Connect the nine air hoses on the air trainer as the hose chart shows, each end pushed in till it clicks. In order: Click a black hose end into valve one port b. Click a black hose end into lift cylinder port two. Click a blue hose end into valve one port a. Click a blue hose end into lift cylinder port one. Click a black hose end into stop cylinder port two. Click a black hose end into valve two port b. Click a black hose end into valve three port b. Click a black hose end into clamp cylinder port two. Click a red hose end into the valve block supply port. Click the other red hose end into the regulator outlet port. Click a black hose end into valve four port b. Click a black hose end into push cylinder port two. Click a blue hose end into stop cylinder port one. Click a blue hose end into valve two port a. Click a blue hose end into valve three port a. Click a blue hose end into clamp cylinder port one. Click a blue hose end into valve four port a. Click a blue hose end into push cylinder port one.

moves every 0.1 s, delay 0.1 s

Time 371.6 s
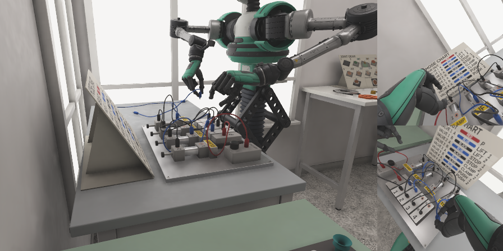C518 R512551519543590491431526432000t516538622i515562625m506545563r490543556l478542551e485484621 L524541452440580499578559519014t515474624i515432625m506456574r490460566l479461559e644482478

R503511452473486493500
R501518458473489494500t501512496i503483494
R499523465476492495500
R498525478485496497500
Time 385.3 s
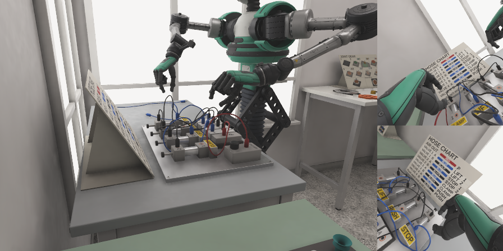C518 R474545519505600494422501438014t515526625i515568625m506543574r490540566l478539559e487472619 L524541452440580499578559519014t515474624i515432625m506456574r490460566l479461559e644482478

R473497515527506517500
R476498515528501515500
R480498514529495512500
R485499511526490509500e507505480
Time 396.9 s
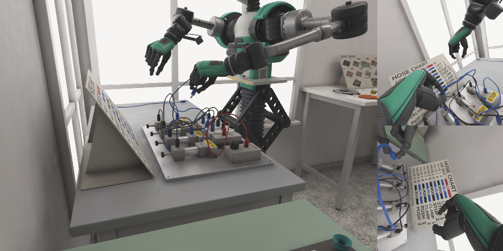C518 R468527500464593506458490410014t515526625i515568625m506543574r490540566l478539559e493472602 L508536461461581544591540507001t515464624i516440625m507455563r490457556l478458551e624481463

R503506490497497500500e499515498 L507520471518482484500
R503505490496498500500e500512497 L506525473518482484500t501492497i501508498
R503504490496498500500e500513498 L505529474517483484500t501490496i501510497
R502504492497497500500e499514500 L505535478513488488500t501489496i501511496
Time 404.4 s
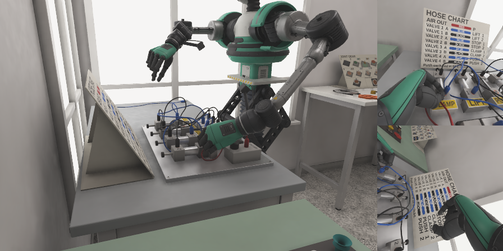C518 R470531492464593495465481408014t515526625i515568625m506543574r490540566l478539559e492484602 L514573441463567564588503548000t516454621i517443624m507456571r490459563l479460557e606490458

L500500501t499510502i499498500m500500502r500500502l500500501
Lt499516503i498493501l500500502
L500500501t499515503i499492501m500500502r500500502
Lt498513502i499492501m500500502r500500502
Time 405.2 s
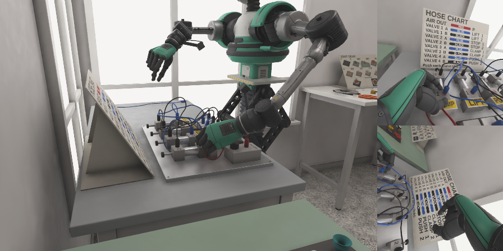C518 R470531492464593495465481408014t515526625i515568625m506543574r490540566l478539559e492484602 L514573441463567565588503547013t517473624i515434626m507456574r490460566l478461559e605491458

L498493502t496504501
L498487502t498499500i500503499
L498484503t502489498i502511497m500500498r500500498l501500499
L498485503t502497500i500502500m499500500r500501500l501500500
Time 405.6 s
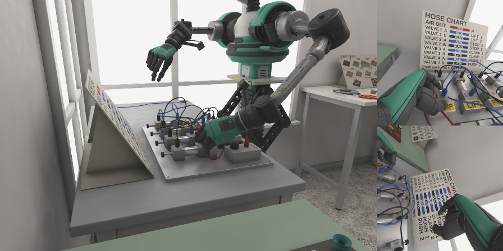C518 R469531492464593495465481408014t515526625i515568625m506543574r490540566l478539559e492484602 L513569441463567565588502547012t514473624i515436625m507456574r490459566l478461559e608489458

L498488503t501497500i500502500
L499492501t500502501i499495501m500500501r500500501
L499496501i500498500
hold
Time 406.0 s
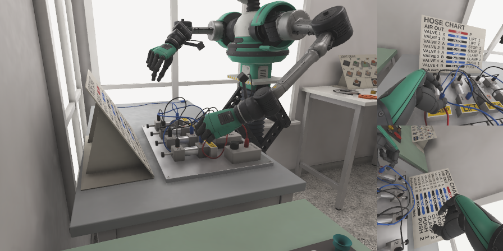C518 R469531492464593495465481408014t515526625i515568625m506543574r490540566l478539559e492484602 L513565442463567565588503547011t515472624i515435625m506456574r490460566l479461559e609487458

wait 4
Lt500495500i500502500
Lt500494500i500504500
L500499501
Lt500495500i500504500
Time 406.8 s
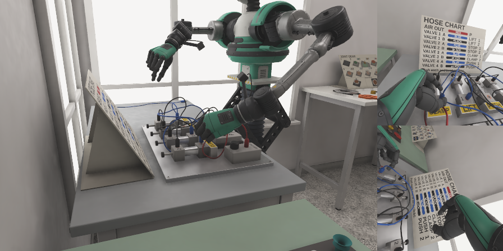C518 R469531492464593495465481408014t515526625i515568625m506543574r490540566l478539559e492484602 L513565442464567565588503547005t515467624i516438625m506456574r490460566l479461559e610487458

Lt500495500i500504500
Lt500495500i500504500
Lt500495500i500504500
Lt500495500i501504500
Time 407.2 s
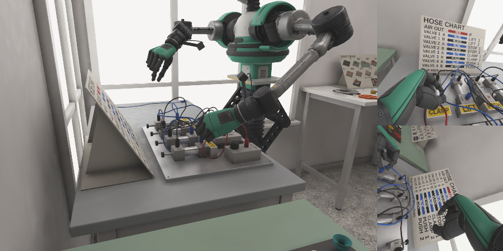C518 R469531492464593495465481408014t515526625i515568625m506543574r490540566l478539559e492484602 L513565442464567565588503547000t515462625i516442625m506456574r490460566l479461559e610487458

Lt500495500i501504500
Lt500494500i501505500
Lt500494499i501506499
Lt500493499i501507499
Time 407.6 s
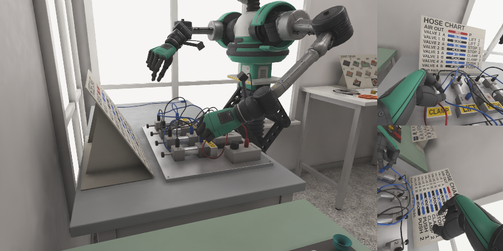C518 R470531492464593495465481408014t515526625i515568625m506543574r490540566l478539559e492484602 L513565442463567565588503547000t516460626i516444626m506456574r490460566l479461559e610487458

Lt500489496i501510496
Lt501478491i503521491m500500497r500500497l500500498
Lt503465485i506533484
Lt503464484i506534483m500500497r500500497l500500497
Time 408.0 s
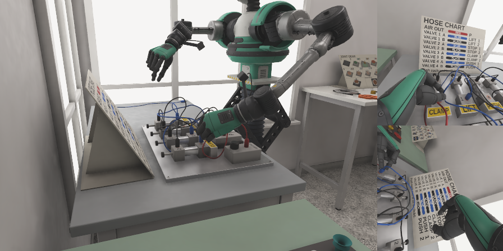C518 R470531492464593495465481408014t515526625i515568625m506543574r490540566l478539559e492484602 L513565442463567565588503547000t516459626i518445626m506456573r490460565l479460558e610487458

Li505534483m500500497r500500497
Lm500500497r500500497l501499498
Lm500500497r500500497l501499498
Lt504464483m500500497r500500497l500499498
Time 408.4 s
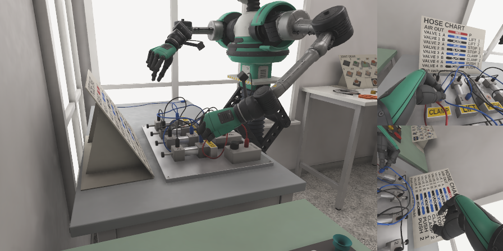C518 R470531492464593495465481408014t515526625i515568625m506543574r490540566l478539559e492484602 L513565442463567565588503547000t515459626i516446626m506456568r490460560l479460555e610487458

Lm500500497l500500498
Lm500500497r500499497l500500498
L501502501m500500497l500499498
L501506500l500499498
L502509499m500499498r499499499
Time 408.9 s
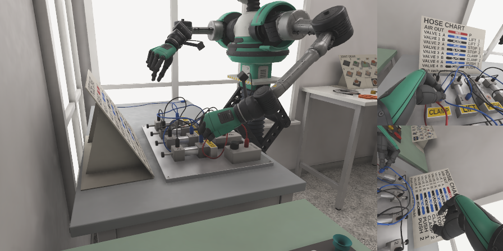C518 R470531492464593495465481408014t515526625i515568625m506543574r490540566l478539559e492484602 L513565442463567565588503547000t515459626i516446626m507456564r490459557l479459552e609487458

L502511500
L502512500r499499499
L502513501t503465485i506532484r500498499
L502515501t502471488i505527488
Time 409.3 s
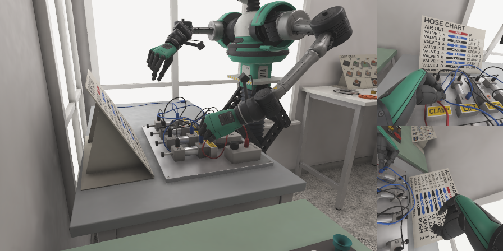C518 R470530493464593495465481408014t515526625i515568625m506543574r490540566l478539559e492484602 L513565442462566565588504547000t516459626i517446626m507455563r490458556l478458551e609488458

L502516501t501476491i503521491m500500501r500499501l500500501
Lt500482494i502516494m500501503r500501502l500501502
L502516500t500486496i501511496m500501504r500501503l501501503
Lm500501504r500501504l501501503
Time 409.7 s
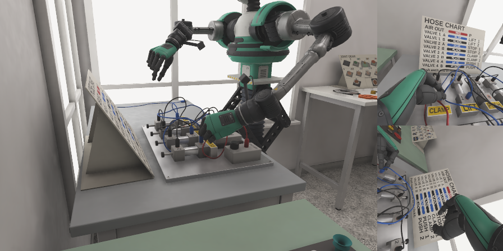C518 R470530493464593494465481408014t515526625i515568625m506543574r490540566l478539559e492484602 L513566442462566565588504547000t516459626i517446626m506456565r490458558l478459553e608488458

Lm500500504r500501503
hold
hold
hold
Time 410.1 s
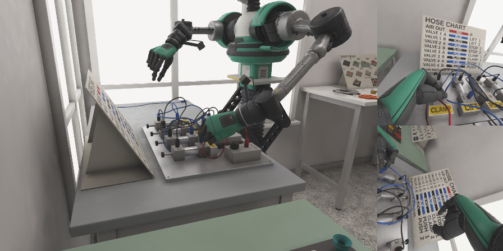C518 R470530493464593495465481408014t515526625i515568625m506543574r490540566l478539559e492484602 L513567441462566565588504548000t521458626i516446626m506456569r490459561l479460555e608488458

L501512503m500500501r500500501l500501501
L502512503
hold
L502513503
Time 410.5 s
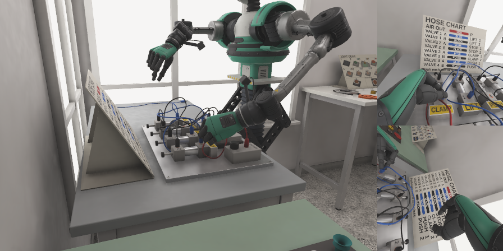C518 R470530493464593495465481408014t515526625i515568625m506543574r490540566l478539559e492484602 L514567441462566565588504548000t521458626i516446626m506456570r490459562l478461556e608488458

L501513503
hold
L498505505
hold
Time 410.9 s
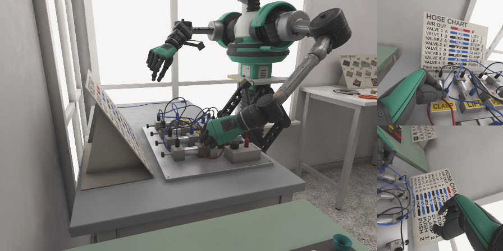C518 R470531492464593495465482408014t515526625i515568625m506543574r490540566l478539559e492484602 L514570440463567565588503548000t519456625i516446626m506456570r490459562l478461556e608489458

hold
hold
hold
hold
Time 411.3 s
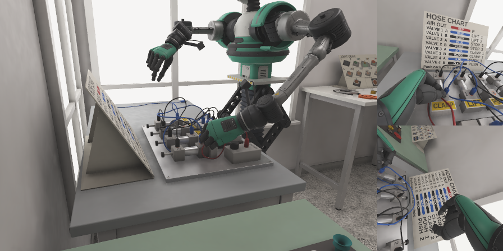C518 R470530492464593495465481408014t515526625i515568625m506543574r490540566l478539559e492484602 L515570441463567564588503548000t519455625i516445626m506456570r490459562l478461556e608489458

L498502506
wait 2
L499501503t497492497i502510497r500500501
L500500501t497502499i501502499m500500502r500500502l501500502
L500500501t496513499i499493499m500500504l500500502
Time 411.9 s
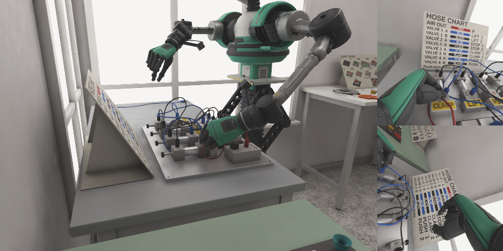C518 R470531492464593495465481408014t515526625i515568625m506543574r490540566l478539559e492484602 L515570440463567565588503547000t519456625i516445626m506456570r490459562l478461556e607489458

Lt497516499i499489499r500500502l500500502
Li499489499r500500502l500500502
Lt499507500i499491500
Li499497500r500501501
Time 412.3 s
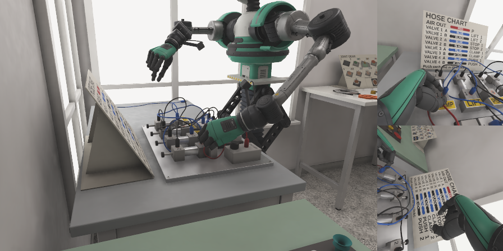C518 R469531492464593495465481408014t515526625i515568625m506543574r490540566l478539559e492484602 L515570441464567565588503547010t515471624i515435625m507456574r490459565l478461559e607489458

L499498500i499500500r500501501
L498494501i500502500
L496490503
L495488504
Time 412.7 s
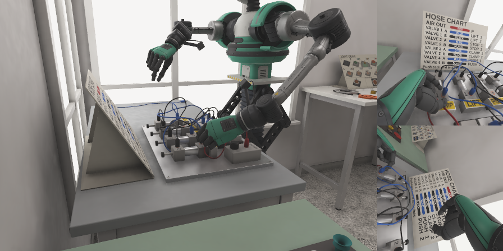C518 R469531492464593495465481408014t515526625i515568625m506543574r490540566l478539559e492484602 L514569441463567565588503547011t515472625i515434625m507456574r490460566l479461560e608488458

L496490504
L498493502
hold
L499498500
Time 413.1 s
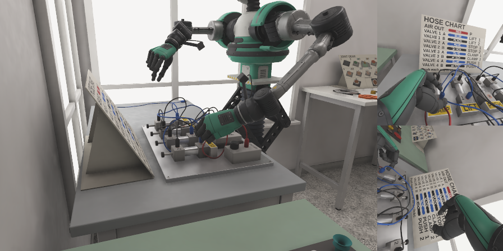C518 R469531492464593495465481408014t515526625i515568625m506543574r490540566l478539559e492484602 L513565442464567565588503547011t515472625i515435625m507456574r490460566l479461560e609487458

hold
hold
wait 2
L499499501t500494500i500504500
L498499502
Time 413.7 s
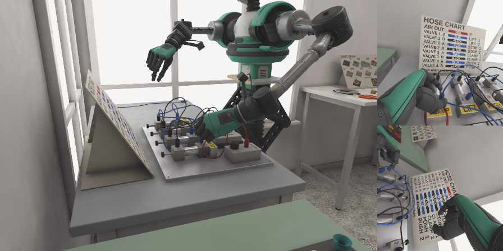C518 R470531492464593495465481408014t515526625i515568625m506543574r490540566l478539559e492484602 L512565442464567565588503547010t515471625i515435625m507456574r490460566l479461560e609487458

Lt500494500i500505500
Lt500495500i500505500
Lt500495500i500505500
Lt500495500i501505500
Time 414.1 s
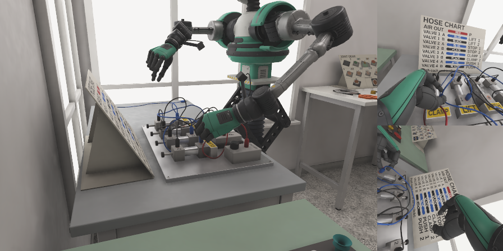C518 R469531492464593495465481408014t515526625i515568625m506543574r490540566l478539559e492484602 L512565443464567565588503547000t515464625i516442626m507456574r490460566l479461560e609487458

Lt500495500i501505500
Lt500494500i501505500
L501503500t500493500i501506500
L502507499t500492499i501506499
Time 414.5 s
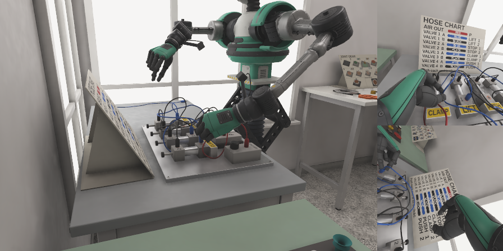C518 R470531492464593495465481408014t515526625i515568625m506543574r490540566l478539559e492484602 L512565443463567565588503547000t515461626i517445626m506456574r490460566l479461560e609487458

L503510500t500495498i500504499
L503512501t500486496i502513496m500500499r500500499l500500499
L503513501m500500498r500499498l500500498
L503514501i501512496m500500497
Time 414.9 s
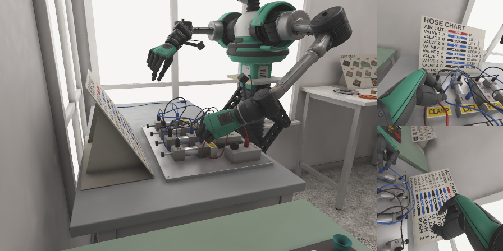C518 R470530493464593495465481408014t515526625i515568625m506543574r490540566l478539559e492484602 L513566443462566565588504547000t518460626i518447626m507456573r490460565l478461559e609488458

L502515501r500499498l501500498
L502516501
hold
hold
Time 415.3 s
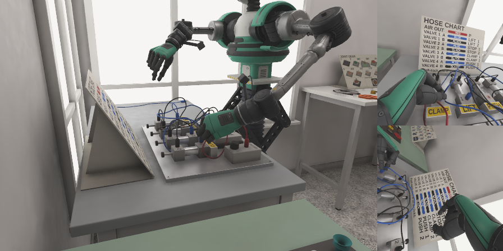C518 R470530493464593494465481408014t515526625i515568625m506543574r490540566l478539559e492484602 L512566443462566565588504547000t517460626i517447626m507456571r490459563l479461557e608488458

hold
L502511500
L502506500
L500502501
L500499501
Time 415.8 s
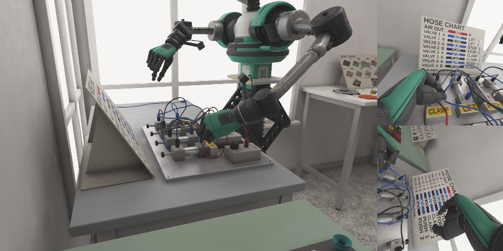C518 R470531493464593495465481408014t515526625i515568625m506543574r490540566l478539559e492484602 L513565443463566565588503547000t517460626i516447626m507456571r490459563l479461557e609488458

L500499501t499485495i502512496m500500499r500500499
Lt499484495i502513495l500499499
Lt499483494i502515494m500500498r500500498
Lt500482494i503516494l500499499
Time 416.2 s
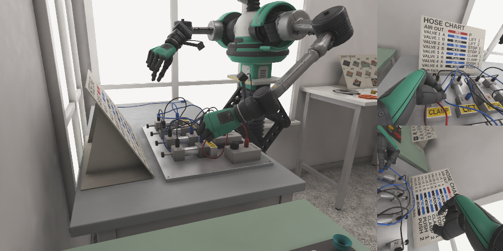C518 R470531492464593495465481408014t515526625i515568625m506543574r490540566l478539559e492484602 L512565443463567565588503547000t517458626i516447626m507456570r490459562l479460556e610487458

Lt500482493i503518493m500500497r500499498l500500498
Lt500481493m500500497r500500497l500500498
Lt498480492i501519492m500500497l500500498
Lt497477492i497519492m500500497r499499497l500499498
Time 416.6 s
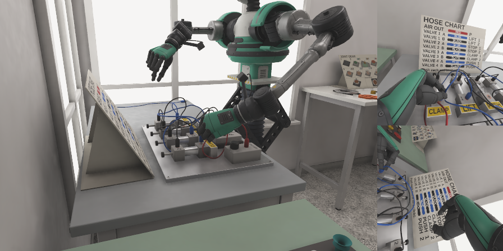C518 R469531492464593495465481408014t515526625i515568625m506543574r490540566l478539559e492484602 L513565443464567565588503547000t520459626i523448626m507456566r490459559l479460554e610487458

Lt497479492i497518492
Lt500476491i502521491m500499498l500499498
Lt501474490i504522490r500499498
Lt502473489i504524489r500499499
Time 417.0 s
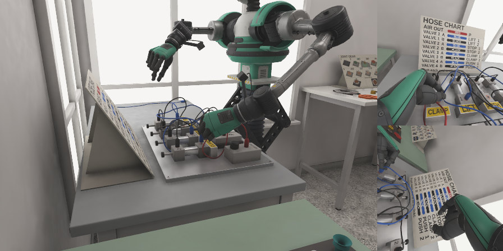C518 R469531492464593495465481408014t515526625i515568625m506543574r490540566l478539559e492484602 L512565443463567565588503547000t516459626i517449626m507455564r490458557l478459552e610487458

Lt502472488i504525488
Lt502471488
Lt502470487i505527487
Lt502469487i505528486
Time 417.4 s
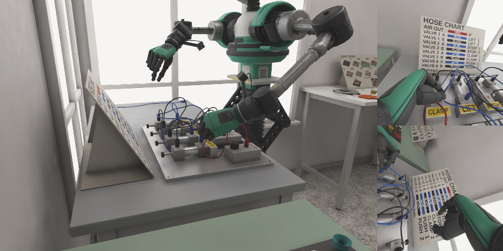C518 R470531492464593495465481408014t515526625i515568625m506543574r490540566l478539559e492484602 L512565443463567565588503547000t516458626i517449626m507455564r490457557l478458551e610487458

Lt503468486i506529485
Lt503466485
Lt503466484i506531483
Lt503465484
Lm500500499r500500499
L500501497
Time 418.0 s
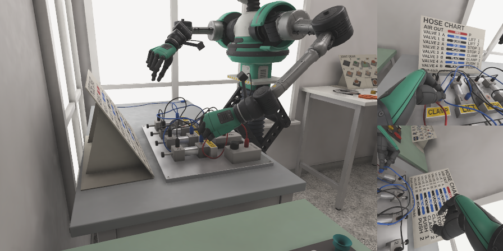C518 R470531492464593495465481408014t515526625i515568625m506543574r490540566l478539559e492484602 L512565443463567565588503547000t516458626i517448626m507455563r490457556l478458551e610487458

L500503496
L501506497
L502508499
L502510501
